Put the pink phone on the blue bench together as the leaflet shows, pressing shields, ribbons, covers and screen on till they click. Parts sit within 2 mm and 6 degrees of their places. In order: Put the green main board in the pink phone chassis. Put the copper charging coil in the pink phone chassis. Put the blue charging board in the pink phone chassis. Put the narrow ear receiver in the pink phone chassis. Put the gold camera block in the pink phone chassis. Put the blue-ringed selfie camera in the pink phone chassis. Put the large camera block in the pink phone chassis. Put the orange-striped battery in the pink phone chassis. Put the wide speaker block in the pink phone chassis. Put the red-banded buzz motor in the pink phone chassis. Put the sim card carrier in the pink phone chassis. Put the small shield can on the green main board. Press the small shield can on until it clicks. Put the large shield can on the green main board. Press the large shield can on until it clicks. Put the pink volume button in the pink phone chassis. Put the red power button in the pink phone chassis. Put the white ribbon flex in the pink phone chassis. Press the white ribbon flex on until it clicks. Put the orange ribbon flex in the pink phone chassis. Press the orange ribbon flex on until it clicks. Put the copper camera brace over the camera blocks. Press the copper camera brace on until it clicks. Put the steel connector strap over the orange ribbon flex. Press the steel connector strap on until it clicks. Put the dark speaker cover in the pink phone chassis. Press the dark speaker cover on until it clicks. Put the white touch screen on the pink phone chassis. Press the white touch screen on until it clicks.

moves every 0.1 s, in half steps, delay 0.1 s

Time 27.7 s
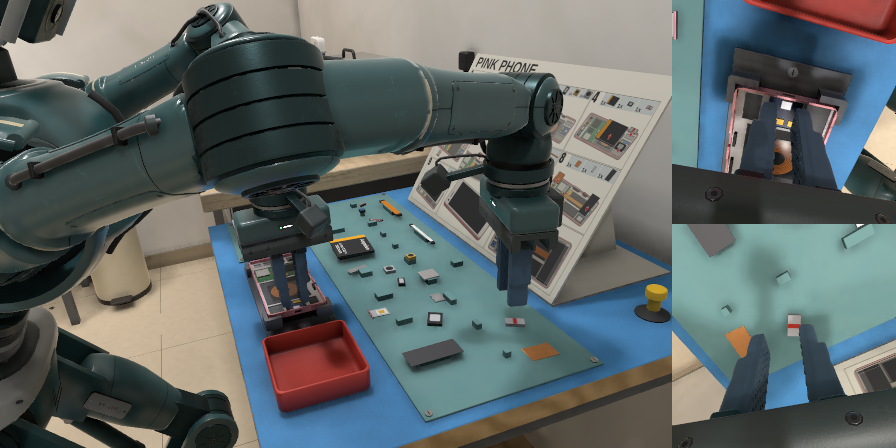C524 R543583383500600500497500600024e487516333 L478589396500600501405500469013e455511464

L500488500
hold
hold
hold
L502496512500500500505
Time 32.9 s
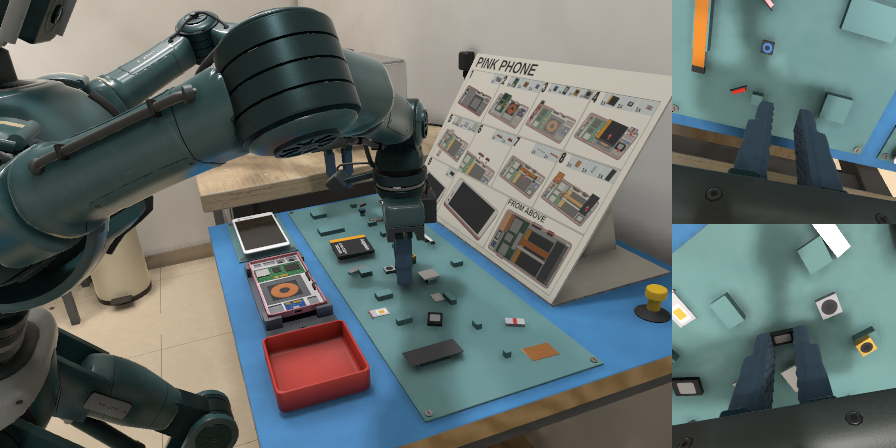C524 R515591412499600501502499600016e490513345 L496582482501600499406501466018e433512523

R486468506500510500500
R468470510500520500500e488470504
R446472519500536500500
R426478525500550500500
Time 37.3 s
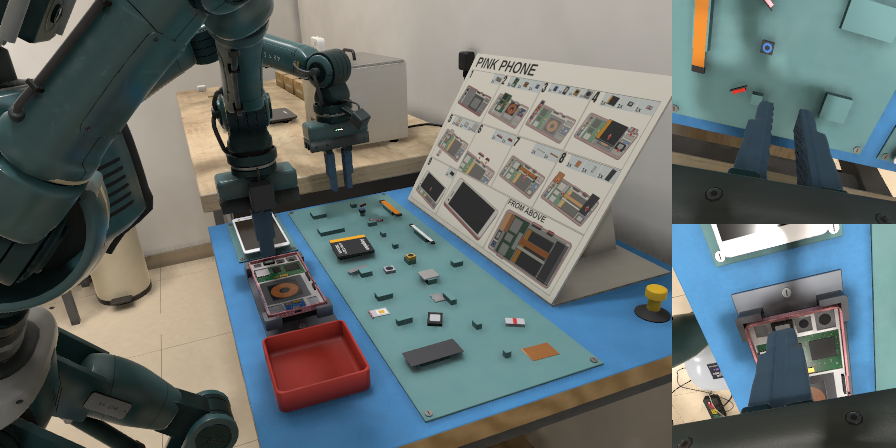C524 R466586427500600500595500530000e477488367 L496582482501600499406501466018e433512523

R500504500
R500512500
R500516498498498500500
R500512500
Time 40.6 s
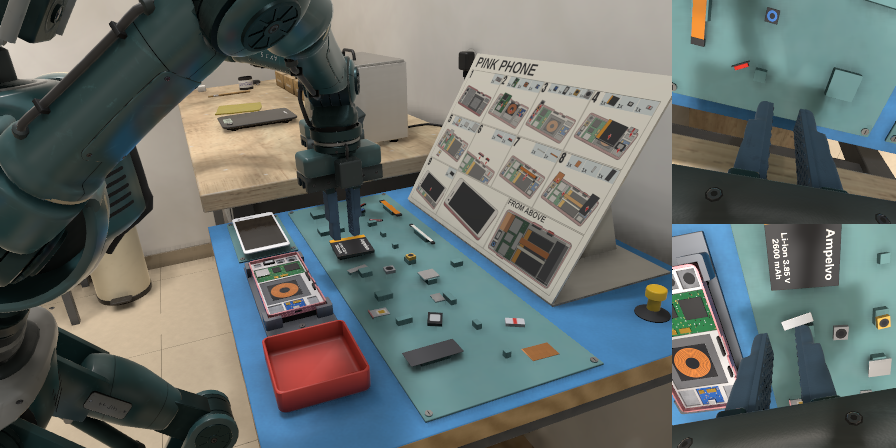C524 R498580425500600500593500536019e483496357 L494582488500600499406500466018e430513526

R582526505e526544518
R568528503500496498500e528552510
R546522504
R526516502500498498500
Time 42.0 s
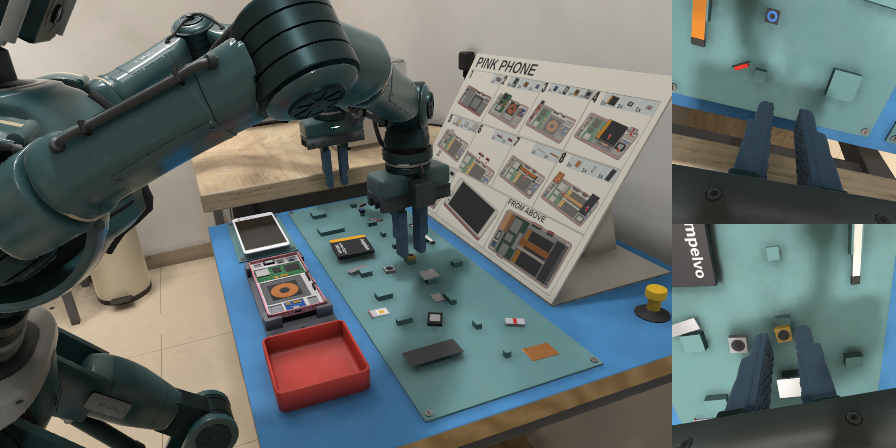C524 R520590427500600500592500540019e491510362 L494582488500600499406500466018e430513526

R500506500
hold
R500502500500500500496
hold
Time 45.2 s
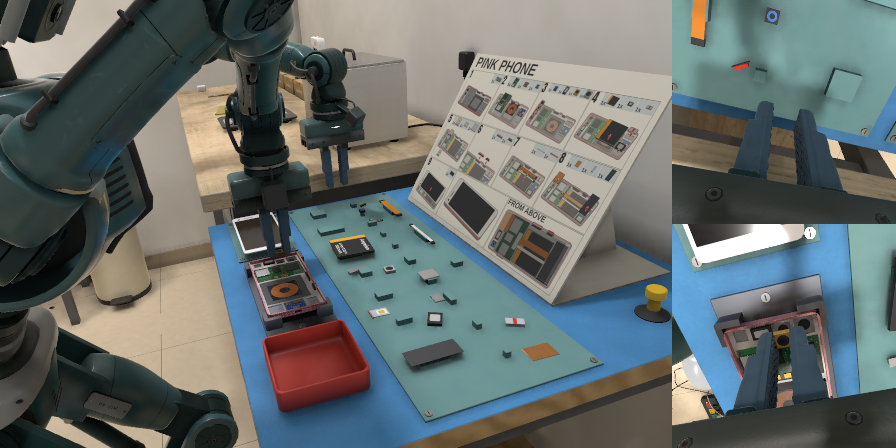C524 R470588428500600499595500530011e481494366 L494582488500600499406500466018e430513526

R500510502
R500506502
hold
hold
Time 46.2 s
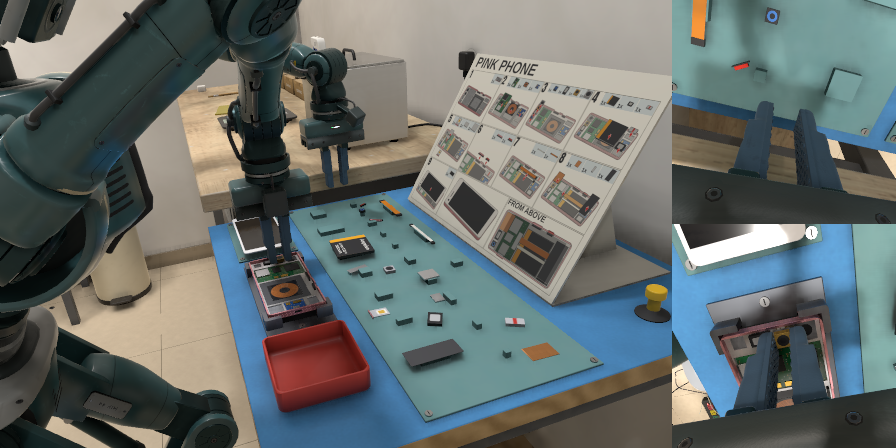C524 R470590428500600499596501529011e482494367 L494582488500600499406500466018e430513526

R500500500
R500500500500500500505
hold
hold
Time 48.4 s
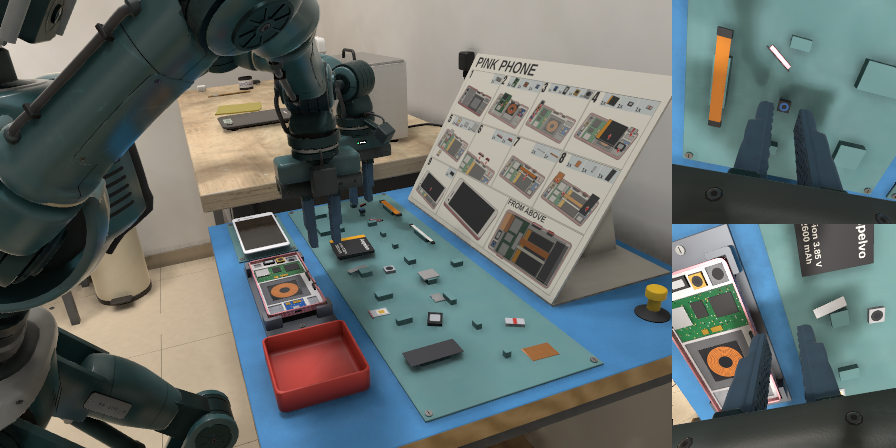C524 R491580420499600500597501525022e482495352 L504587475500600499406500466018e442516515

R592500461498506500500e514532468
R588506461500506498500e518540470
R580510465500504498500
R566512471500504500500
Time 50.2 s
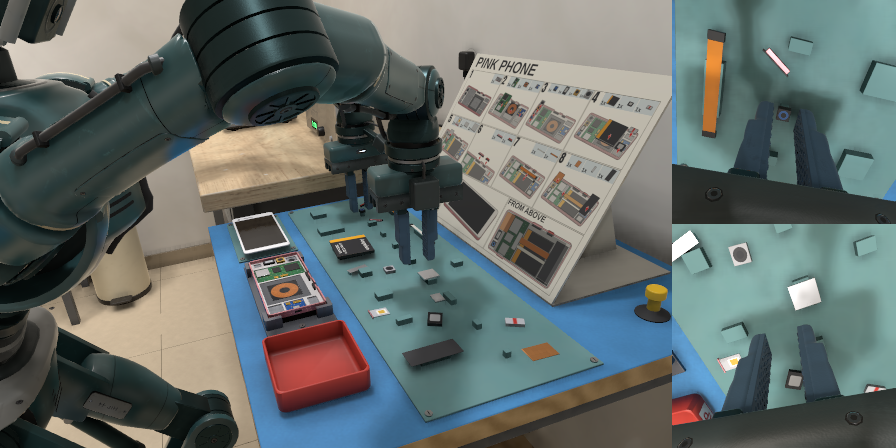C524 R519582408500600500598500520022e487507343 L504591475500600499405500468018e443518516

L500502500
L500500500500500500496
hold
hold
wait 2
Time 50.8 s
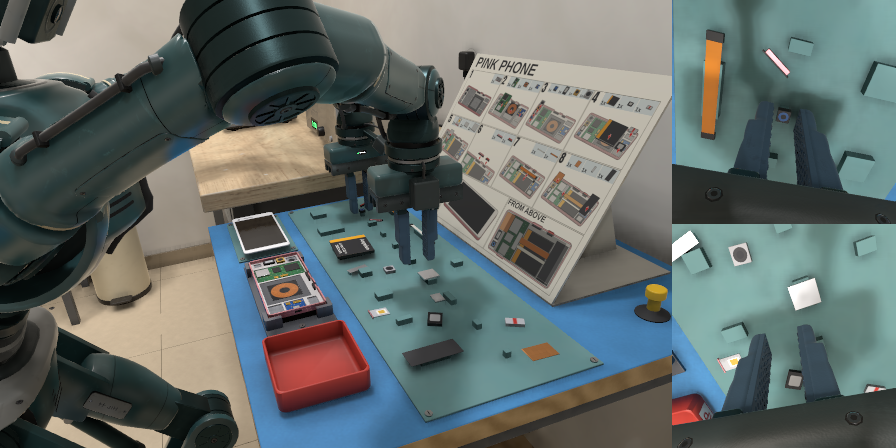C524 R519582408500600500598500520022e487507343 L504592475500600499405500468018e443518516

hold
L500500500500500500496
hold
L500500500500500500497
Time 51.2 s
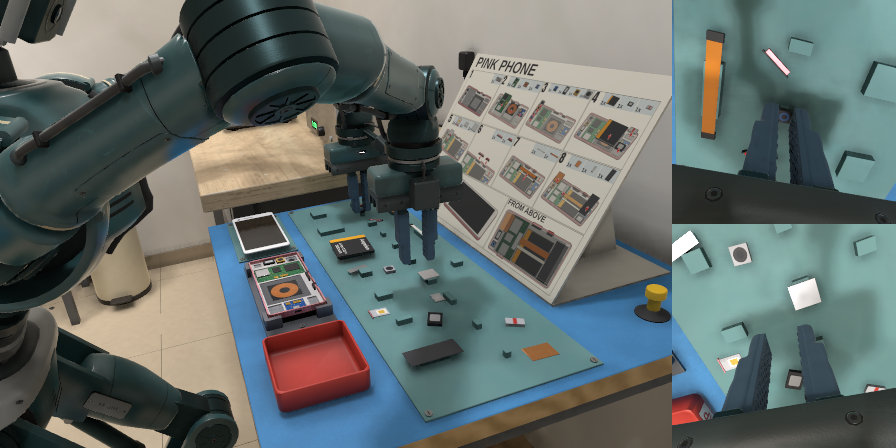C524 R519582408500600500598500520022e487507343 L504592475500600499405500468010e443518516

hold
hold
hold
L500486500
L498472498
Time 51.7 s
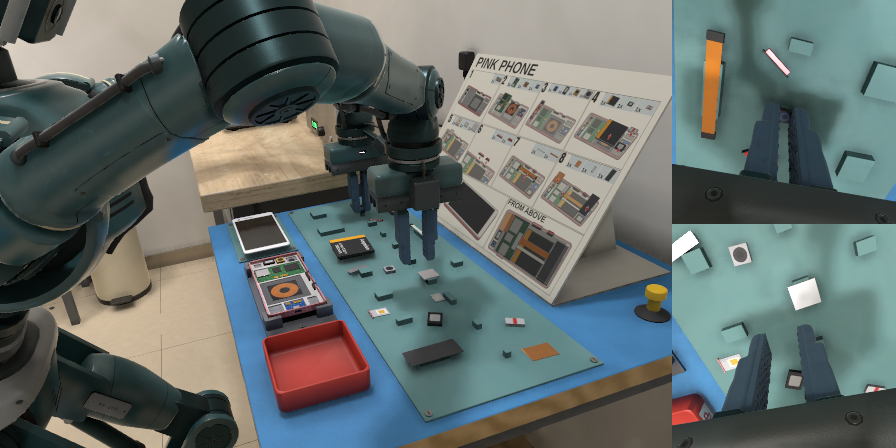C524 R519582408500600500598500520022e487507343 L504591475500600499405500468009e443518516

L490468486
L476472472
L460474454e492468492
L447478439
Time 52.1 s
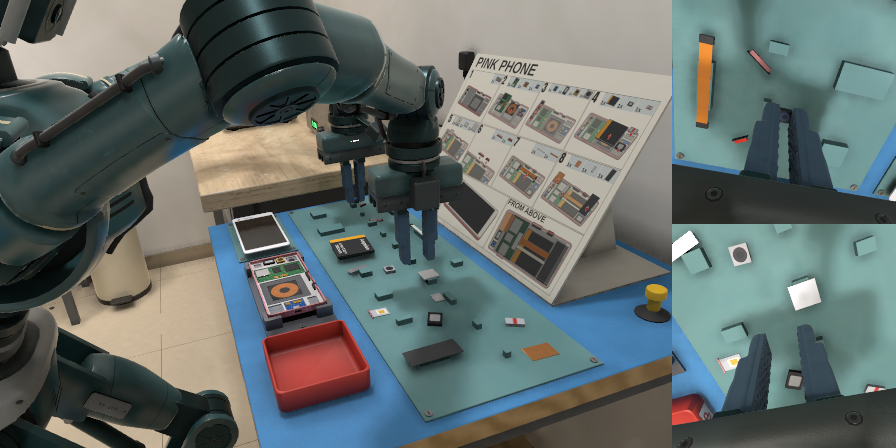C524 R519582408500600500598500520022e487507343 L501585471501600499405500468009e441515516

L441484431
L441490429
L439494429
L439498431500502502500
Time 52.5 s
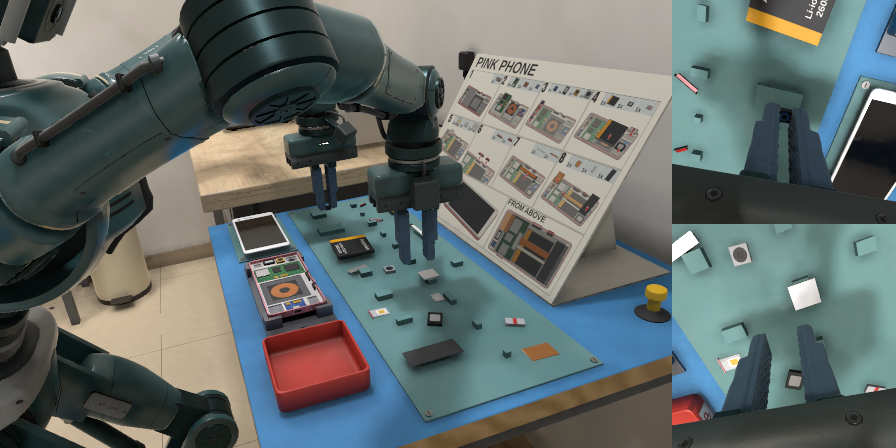C524 R519582408500600500598500520022e487507343 L488581456501600500405501468009e440508513

L439504429e510478468
L439506429e512478462
L439510431e514482460
L443514433
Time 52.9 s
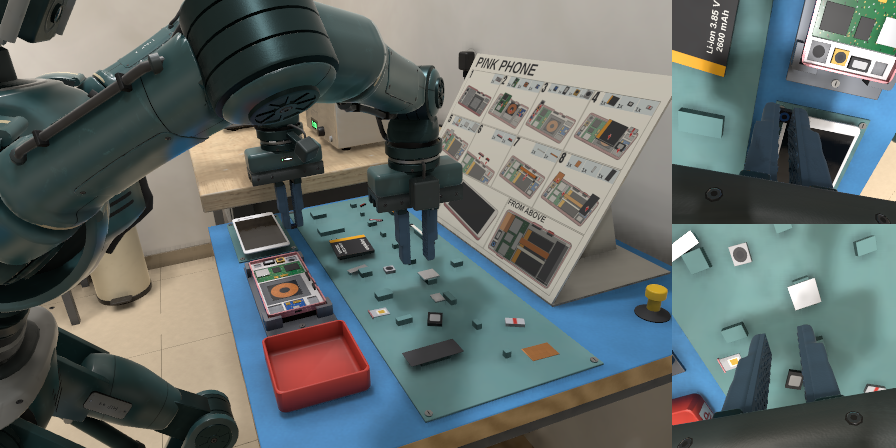C524 R519582408500600500598500520022e487506343 L473582440500600500405500469009e442503506

L449516439
L455516450
L470512466
L484508480
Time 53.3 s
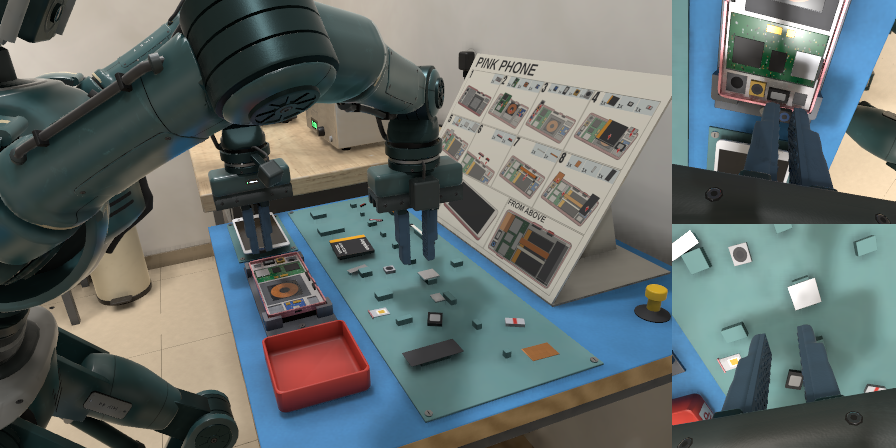C524 R519582408500600500598500520022e487506343 L463586428500600501405500469009e446501496

L494504492
L498502498
hold
hold
L500506500500502500500
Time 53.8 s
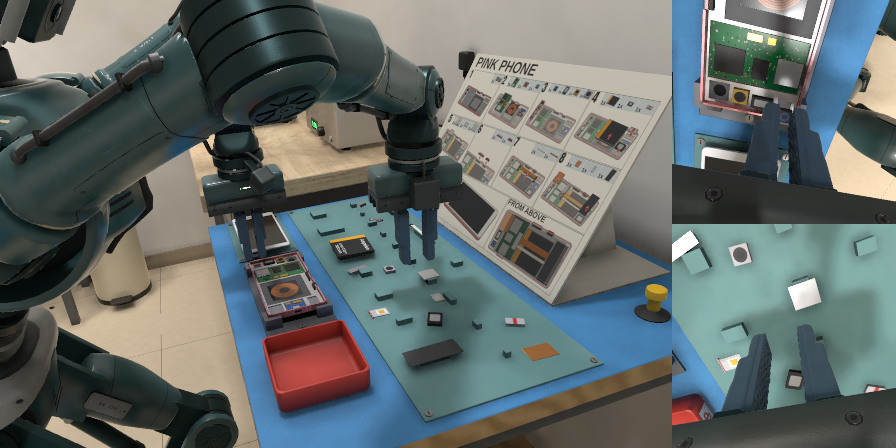C524 R519582408500600500598500520022e487506343 L461587426500600500405500469009e447501494

L500512500500502498500
L500512500
L500508502
L500506502
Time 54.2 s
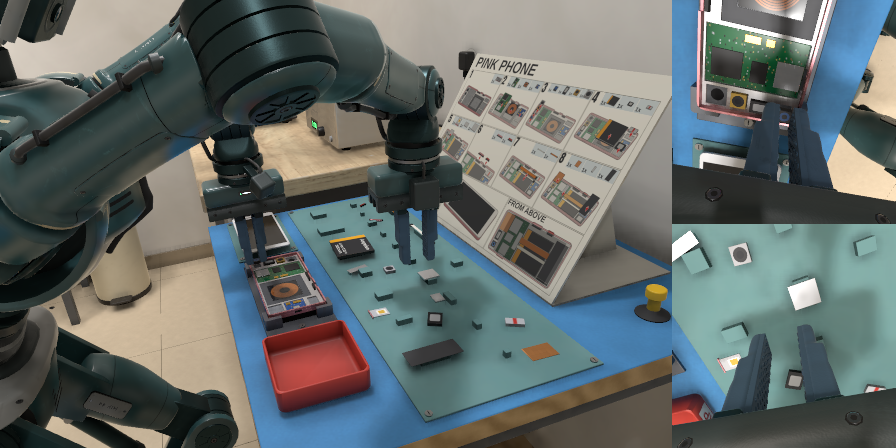C524 R519582408500600500598500520022e487506343 L461589426500600500405500470009e447502494

L500504500
hold
hold
L500500500500500500505
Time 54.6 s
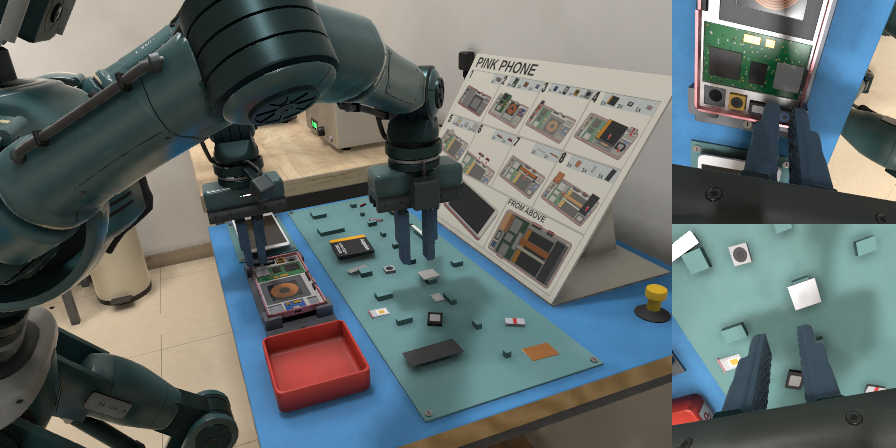C524 R519582408500600500598500520022e487506343 L461589426500600500405500470009e447502494

hold
hold
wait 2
L500496500
L500492500
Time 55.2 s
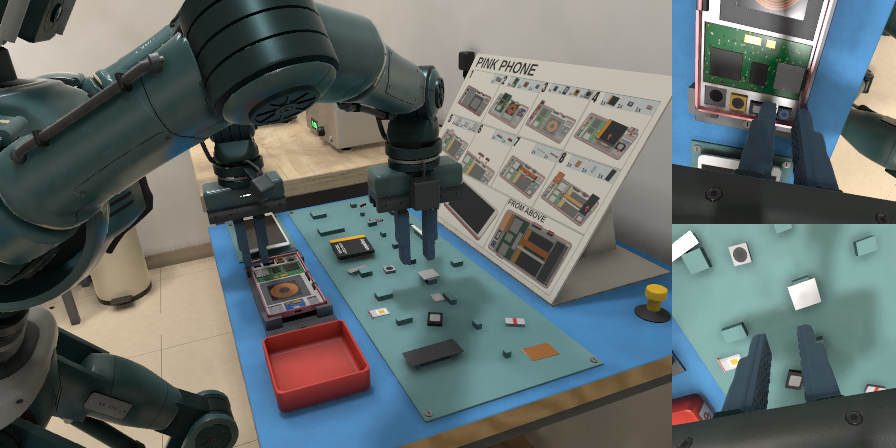C524 R519582408500600500598500520022e487506343 L461589426500600500405500470014e447502494

L500488500
L500486500
hold
hold
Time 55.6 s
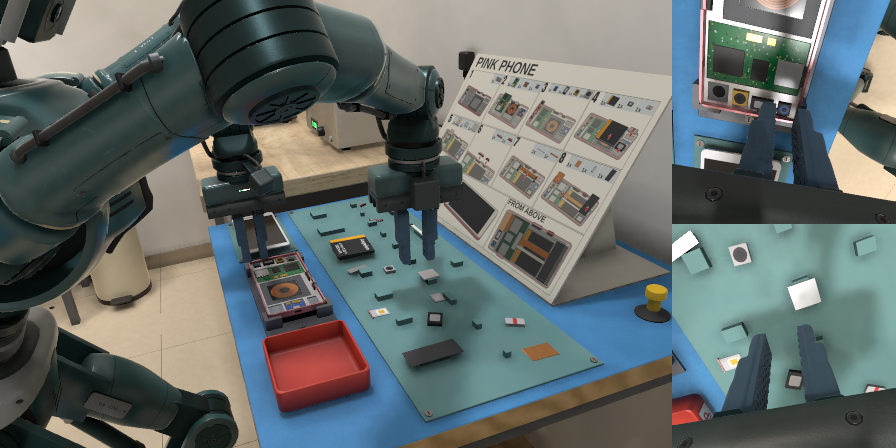C524 R519582408500600500598500520022e487506343 L461587426500600500405500470014e447501494

L500500500
hold
L500498502500498500540
L504494510500490500540
L510490520500480500540
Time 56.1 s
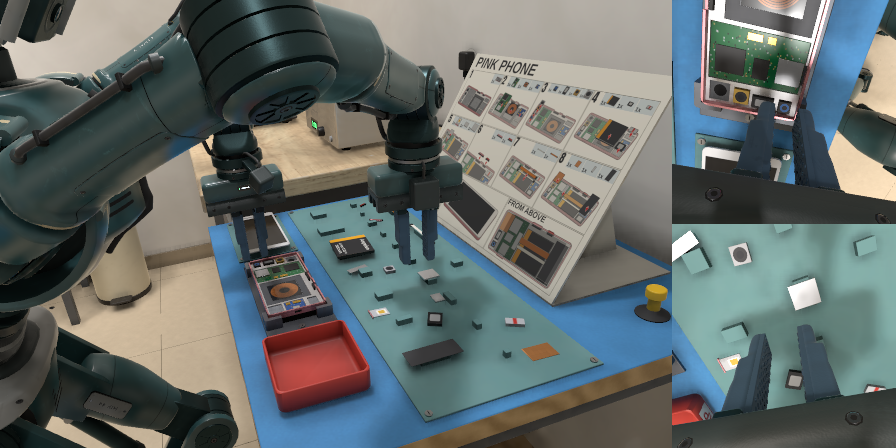C524 R519582408500600500598500520022e487506343 L461586427500600500405500469025e446501495

L518484538500464500540e476484526
L527478554498448500500e468480536
L533476568498442498500
R496500506 L539478578500440500500
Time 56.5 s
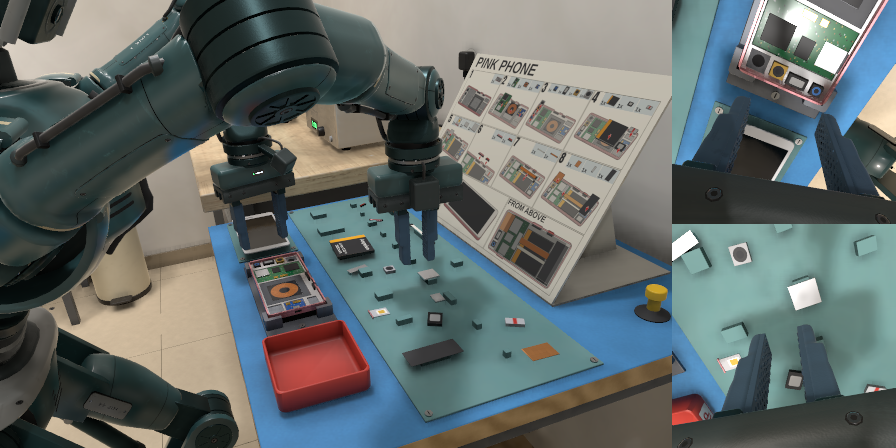C524 R519582408500600500598500520022e487506343 L466582436501600499419500441061e440497503

R480506534 L541484582500440500500
R465512562 L541488582500442500500
R463522564 L539494584500442500500
R471530552 L539500582500442500500
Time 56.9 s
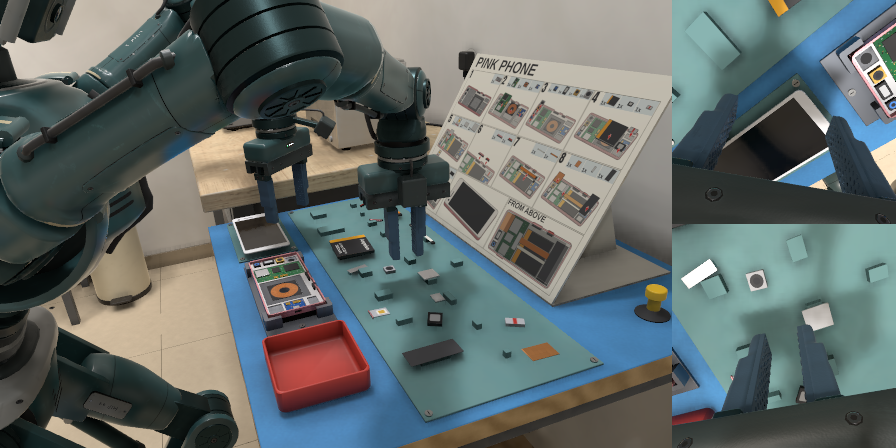C524 R515584415500600500598500520022e488506349 L474579452501600499449500414069e434497511

R482522530 L541504582502440500500
L539508580502442500500e484502518
L535510572500444500500e488510518
L531512560500448498500e494524524
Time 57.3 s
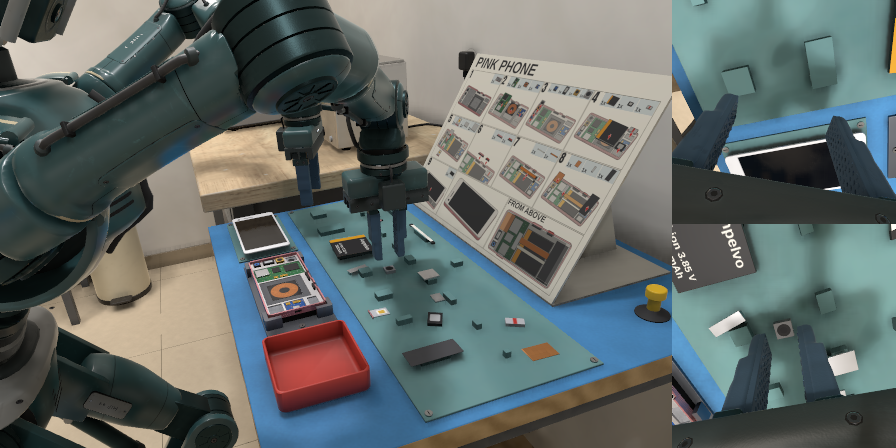C524 R511588422500600500598500519022e489507355 L484580472500600500498500400069e429500518

L520512544500462500500e498522520
L510508524500478500500
L504504510
hold
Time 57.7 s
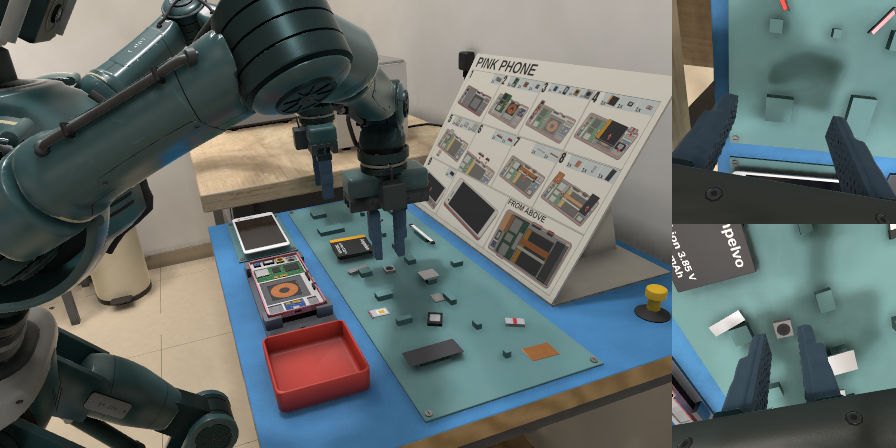C524 R511588422500600500598500520022e489507355 L488582480500600500523500403069e429503521

hold
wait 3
L500500498
hold
hold
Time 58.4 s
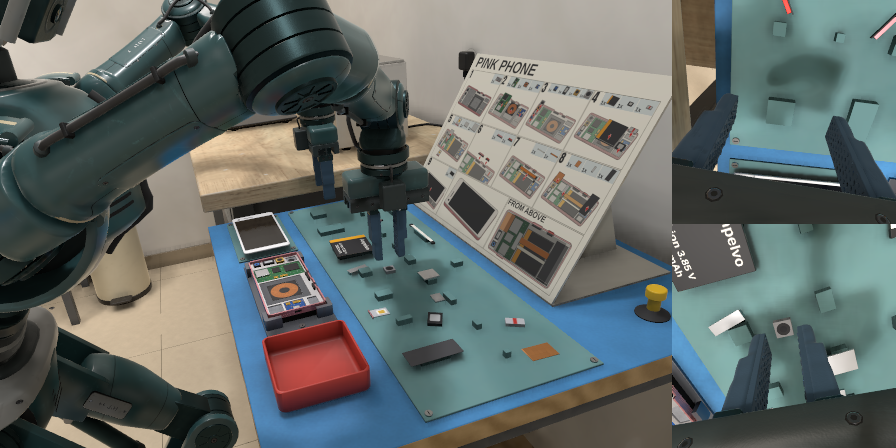C524 R511588422500600500598500519022e489507355 L488582480501600500522500403069e429503521

hold
R500512500
R500524500500498500500
R498524498e502504508
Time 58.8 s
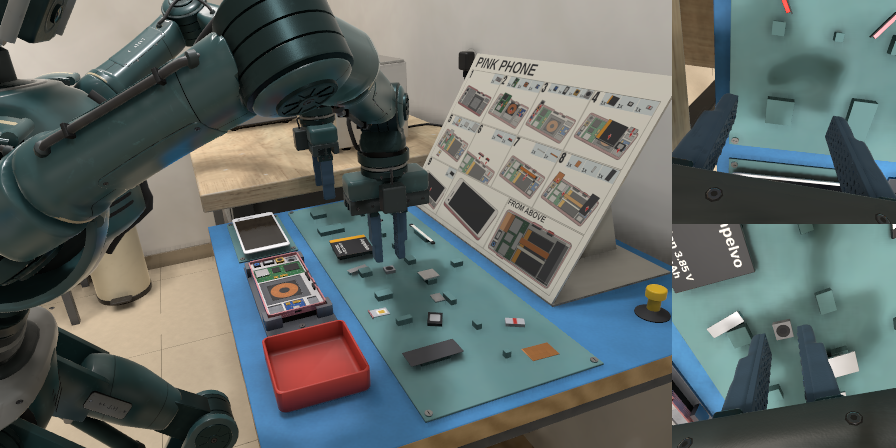C524 R511590422500600500598500520022e490509355 L488582480501600500522500403069e429503521

R498516500
R500510500
R500510500
hold
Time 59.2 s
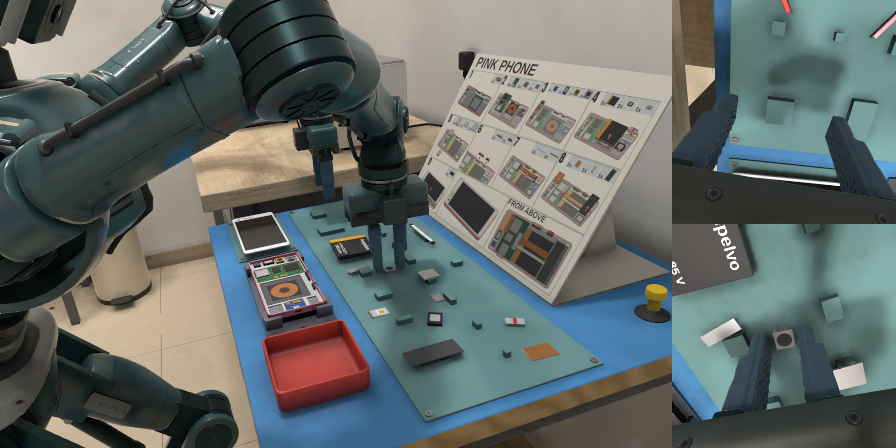C524 R511593422500600500598500520022e490509356 L488582480500600500522500403069e429503521

hold
R500500500500500500496
hold
R500500500500500500496
R500500500500500500496
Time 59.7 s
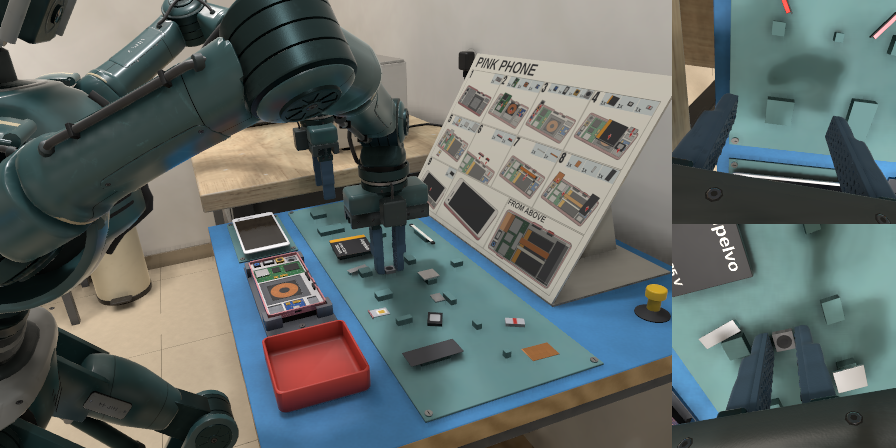C524 R511594422500600500598500520018e490509356 L488582480501600500522500403069e429503521

hold
R500500500500500500496
hold
R500500500500500500496
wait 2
R500490500
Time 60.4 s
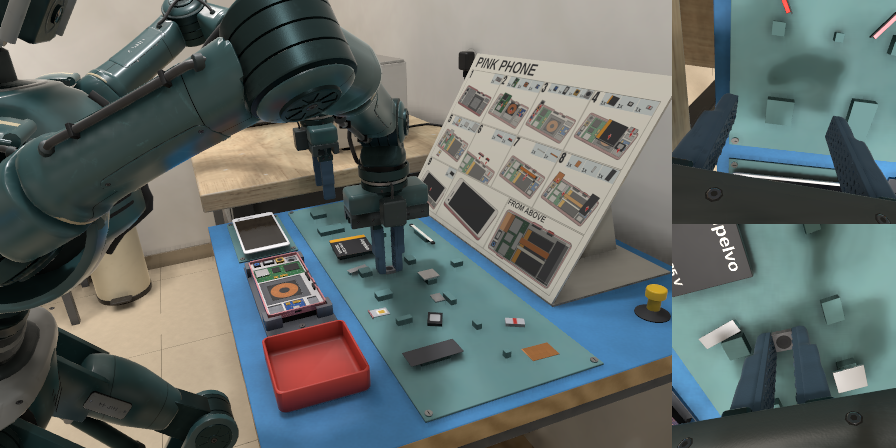C524 R511593422500600500598500520014e490509356 L488582480501600500522500403069e429503521

R500480500
R500474500
R498474500
R482470504
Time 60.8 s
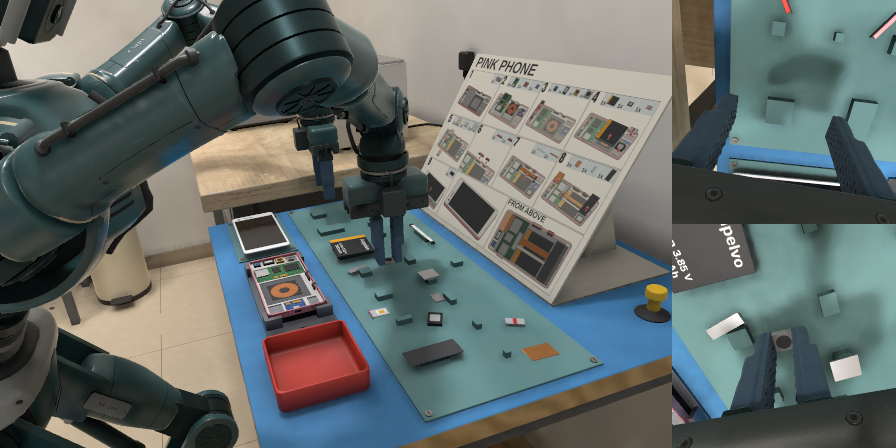C524 R511588422500600500598500520014e489507355 L488582480501600500522500403069e429503521

R462468508500498500500
R434472517500494500500
R410480523500492502500
R400492525498492502500e484470522
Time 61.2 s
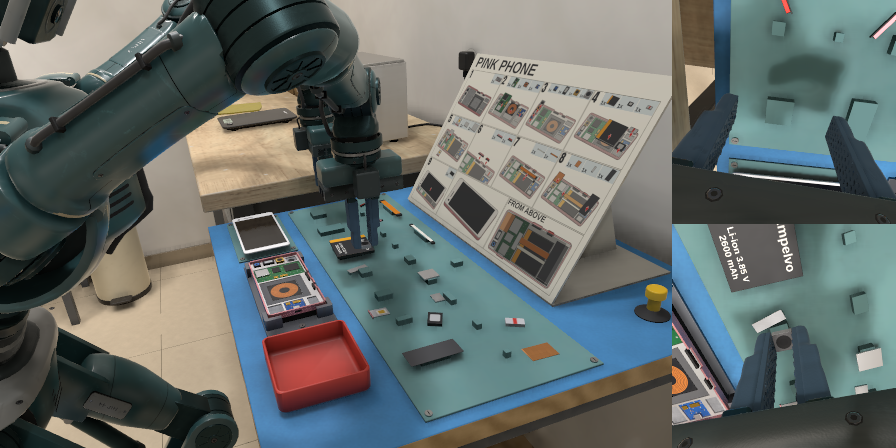C524 R500583424500600500597500523014e487503355 L488582480500600500522500403069e429503521

R400504523498492500500e484472532
R412514523500494500500e490482532
R428518519502494502500e494490530
R452516510
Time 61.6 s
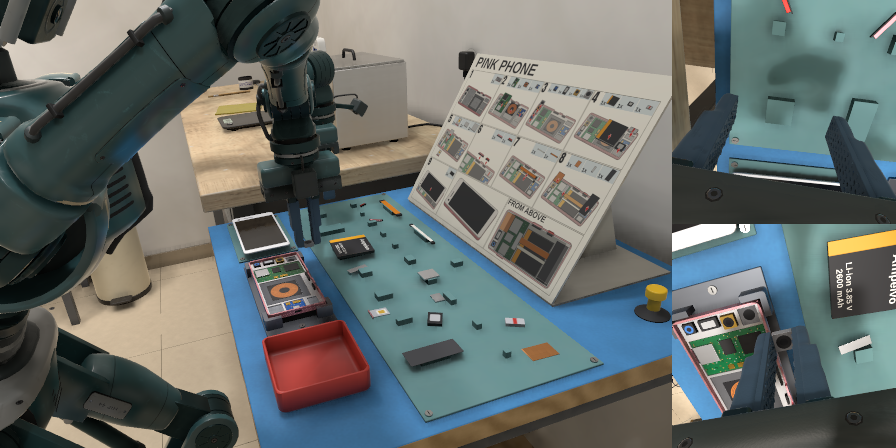C524 R480584429500600499596500528014e484498361 L488582480500600500522500403069e429503521

R472512506500496500500
R488506504
hold
R500500500
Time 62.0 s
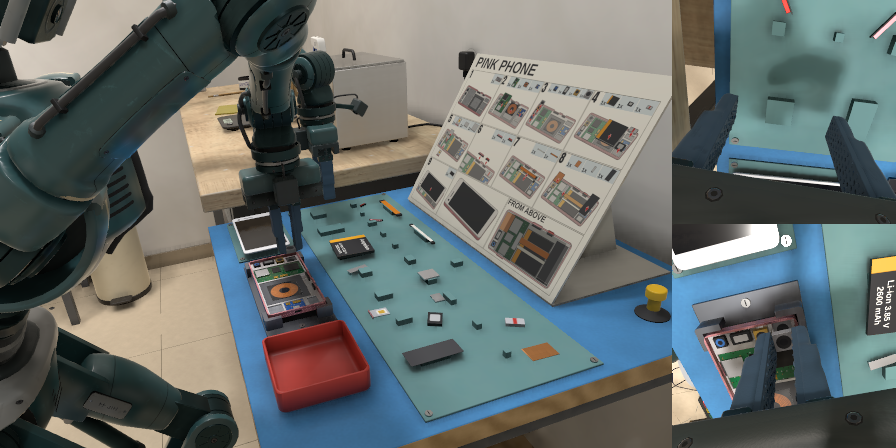C524 R474587430500600499595500530014e483497365 L488582480501600500522500403069e429503521

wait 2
R500506500
R500512500
R498512500
R498510500
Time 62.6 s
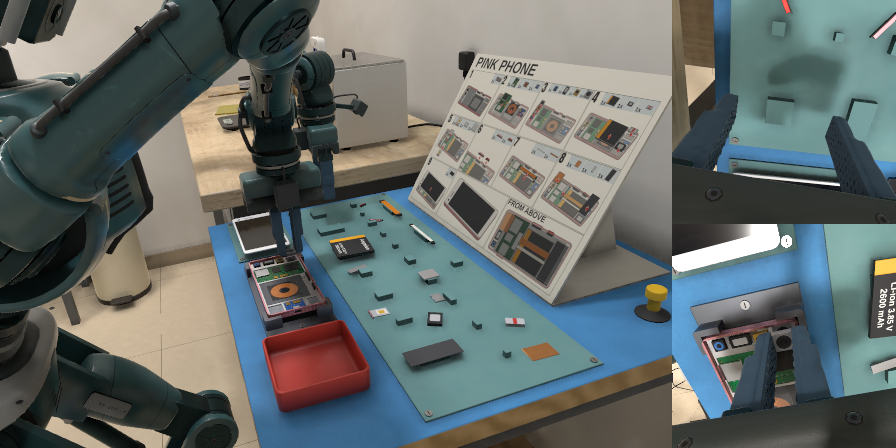C524 R474588430500600499595500530014e484497365 L488582480501600500522500403069e429503521

R500506500
R502504500
hold
hold
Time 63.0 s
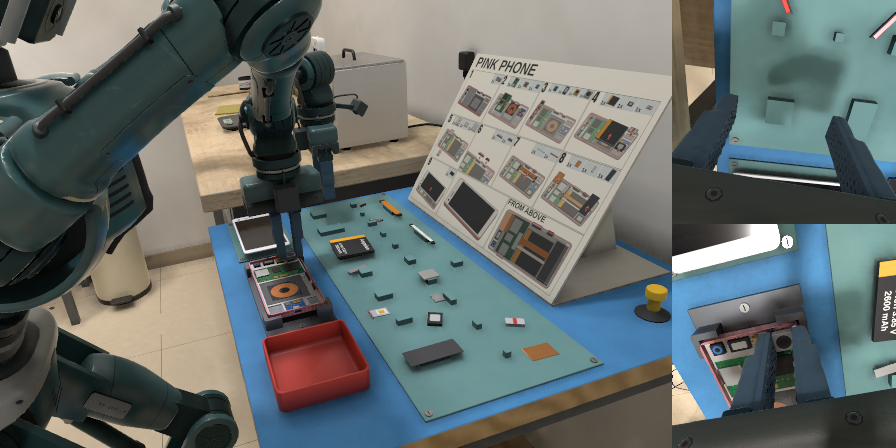C524 R474589430500600499595500530014e484498366 L488582480501600500522500403069e429503521

hold
R500500500500500500510
R500500500500500500505
hold
hold
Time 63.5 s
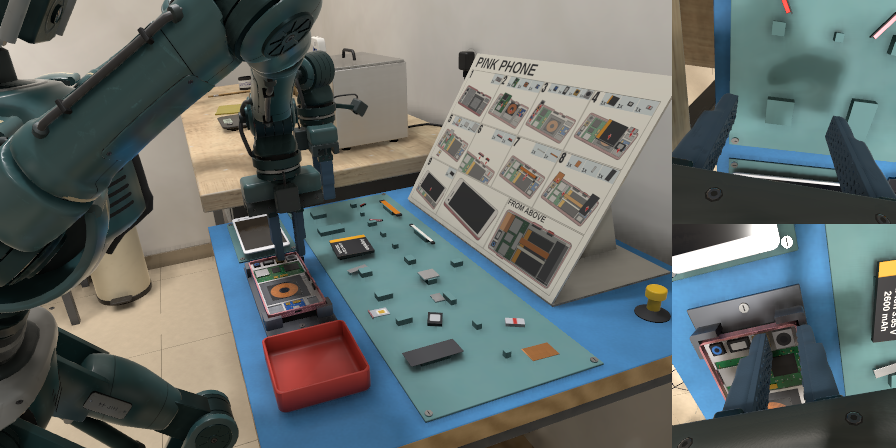C524 R474589430500600499595500530019e484498366 L488582480501600500522500403069e429503521

R500498500
R500494500
R500488500
R500486500
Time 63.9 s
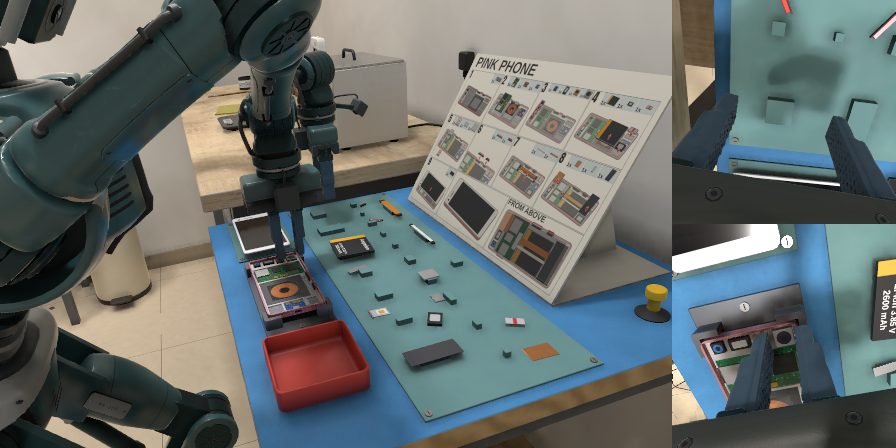C524 R474589430500600499595500530019e484498366 L488582480501600500522500403069e429503521

R500488500
hold
hold
hold
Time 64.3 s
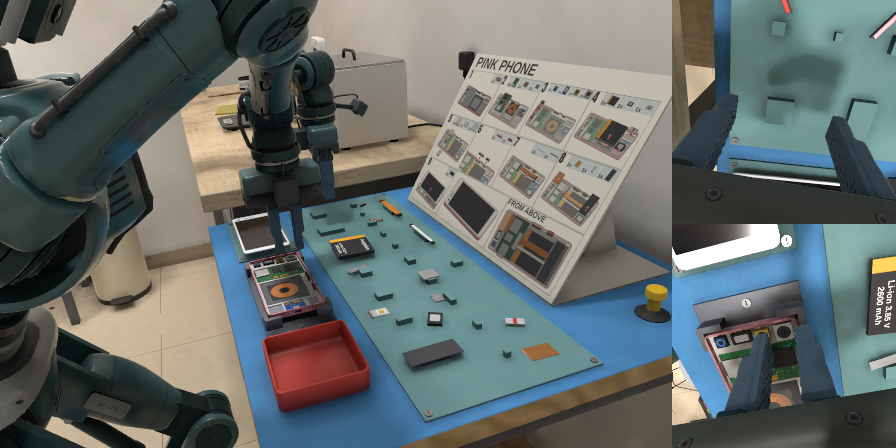C524 R474587430500600499595500530019e484497365 L488582480501600500522500403069e429503521

R508496494500502500506
R518492484500506500500
R536488468500514500500
R550484455500520500500 L500500498
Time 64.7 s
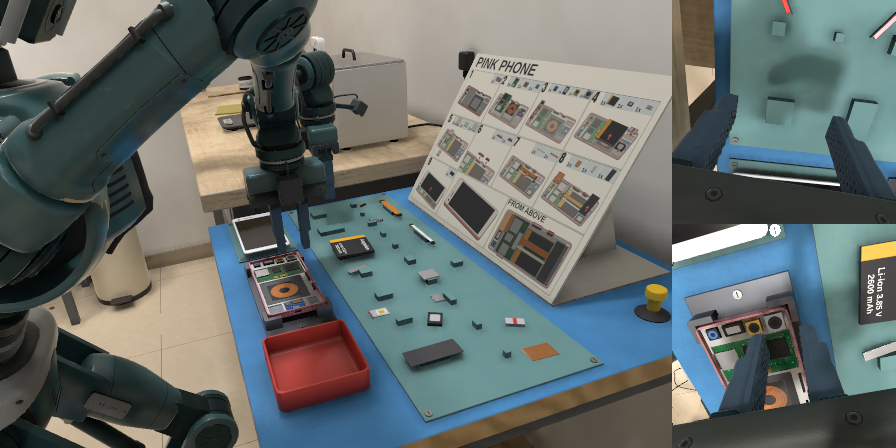C524 R477585428500600499596500527025e484497362 L488582480501600500522500403069e429503521

R561482445500520500500 L504496488
R569484437500520500500e493504434 L508492474
R575490433500522500500 L512490452
R575496433500522500500e499526436 L515490434
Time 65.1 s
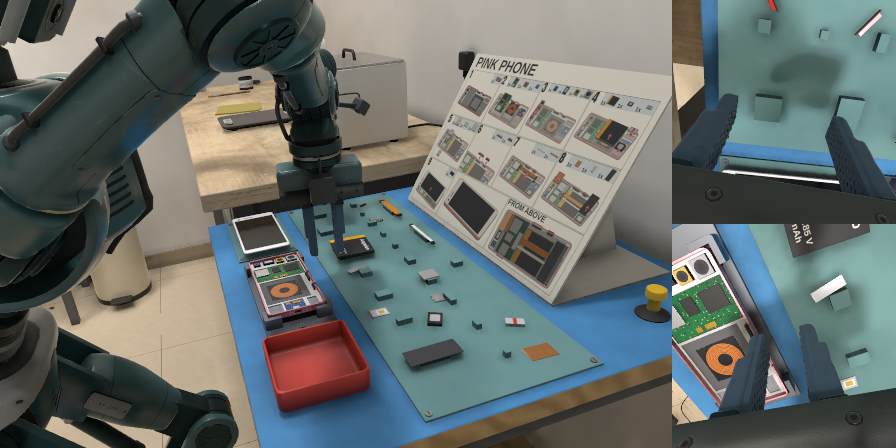C524 R491582415499600500599501511025e483498348 L489581476501600500522500403069e431502519

R573502433498520500500e505542436 L521494418
R573506435498520500500e507552440 L525500406
R573512433500522500500e503546450 L525508402
R571520435500522498500e500542454 L523516406
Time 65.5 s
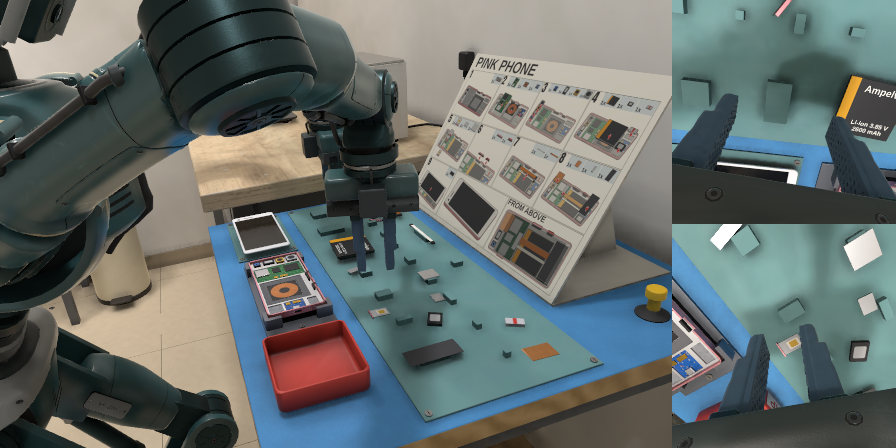C524 R507582401499600500600501495025e484506334 L494580456500600500522500403069e440501507

R561522445498520498500e502540466 L519524420
R552522455498518500500 L515528436500500498500
R536518468500512500500 L512524456
R520512482500508498500 L506516476
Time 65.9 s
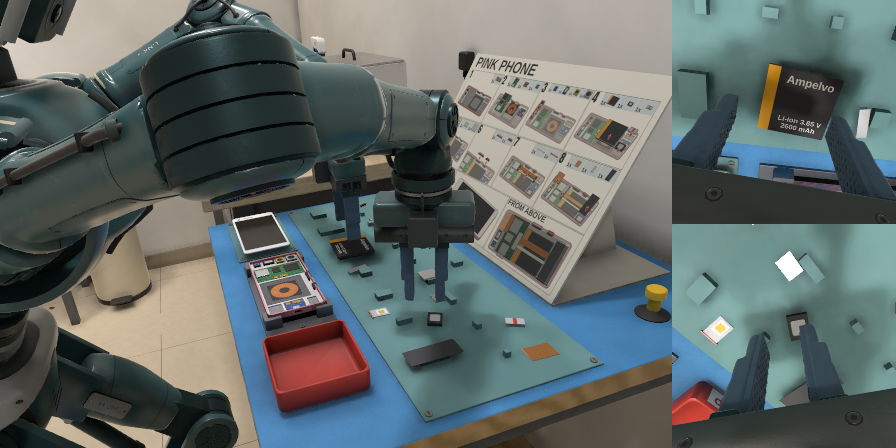C524 R520587390499600500598501481025e484514327 L497586440500600500522500403069e448504493

R508506494 L502508490500500500500
hold
R500500500500500500500
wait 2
L500500500
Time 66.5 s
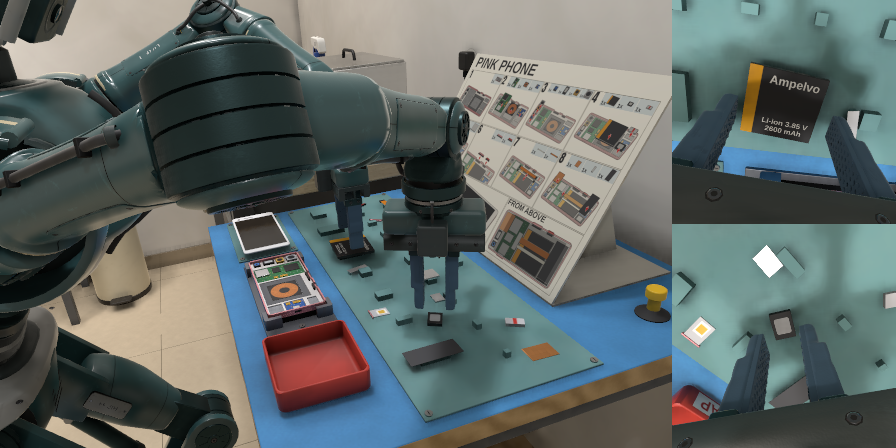C524 R522588388500600500598500478025e484516326 L498587438500600500522500403069e450506490

hold
L500500502
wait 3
L500510500
L500520500
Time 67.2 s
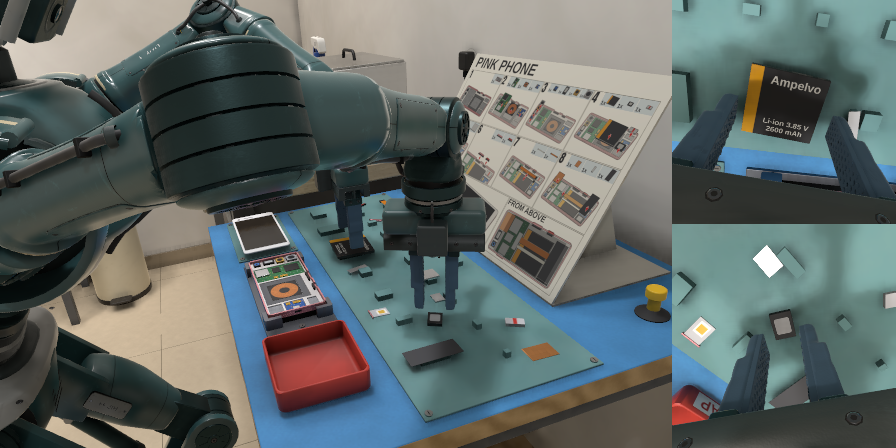C524 R522588388500600500598500478025e484516326 L498587438501600500522500403069e450506490

L498520500
L498514502
L500510500
L500508500
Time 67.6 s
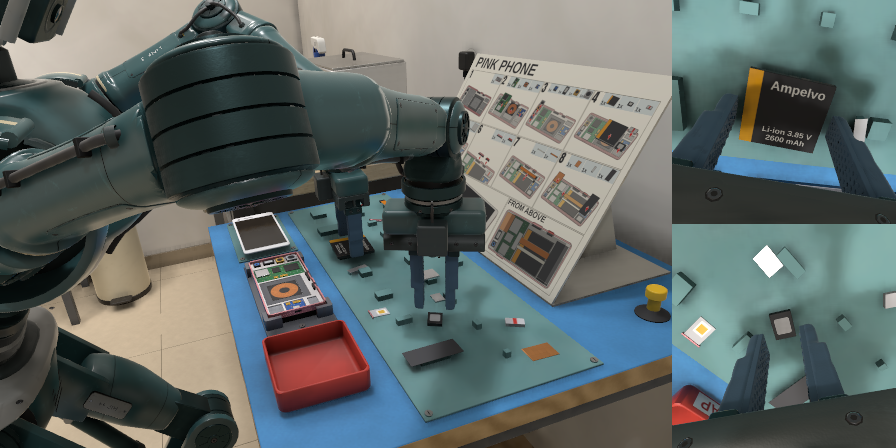C524 R522588388500600500598500478025e484516326 L498592438500600500522500403069e451507490

hold
hold
L500498500500500500496
hold
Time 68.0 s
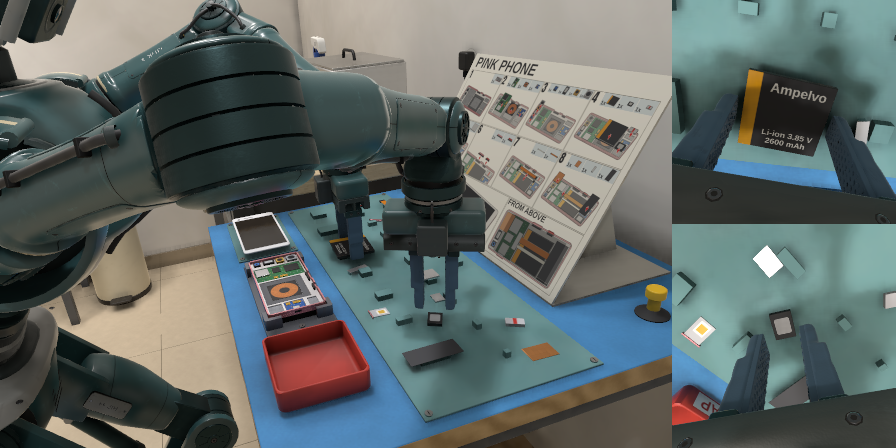C524 R522588388500600500598500478025e484516326 L498592438500600500522500403065e451508490

L500500500500500500496
hold
L500500500500500500496
hold
L500500500500500500496
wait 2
L500484500500500500505
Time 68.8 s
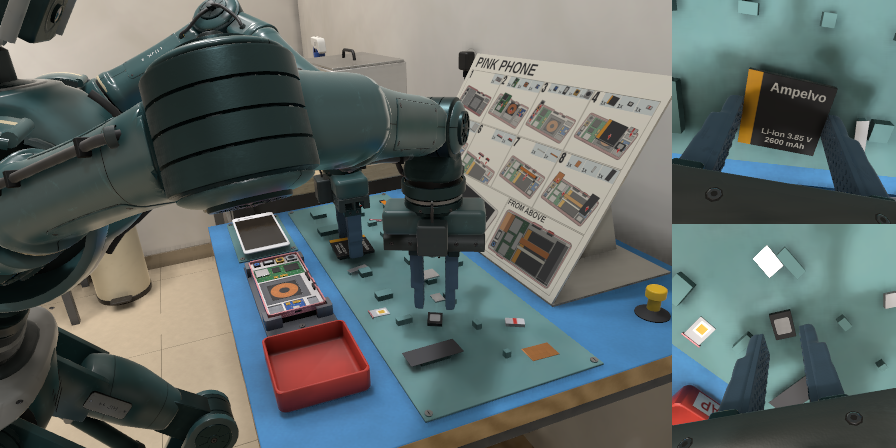C524 R522588388500600500598500478025e484516326 L498592438500600500522500403061e451508490

L498470498
L488464484500498500500
L476466466
L457472442500496500500
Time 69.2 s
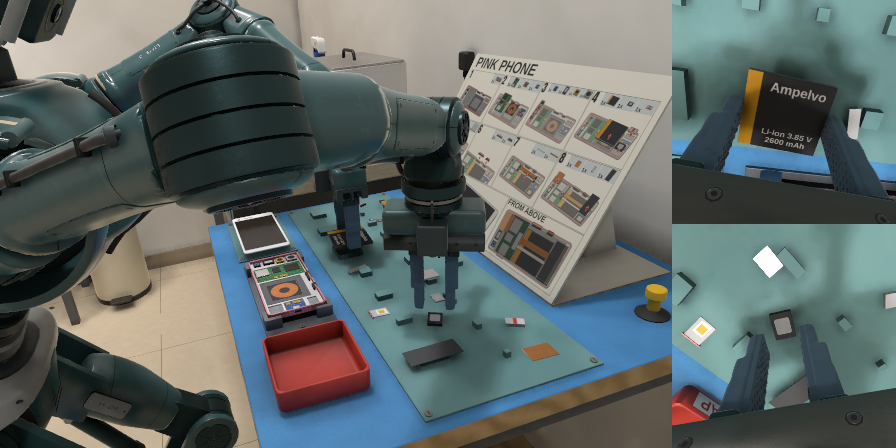C524 R522588388500600500598500478025e484516326 L497587437500600500523500403061e450505490

L441482425500494500500
L435494415500494500500
L437506415500494500500
L443514425498494502500e497486444
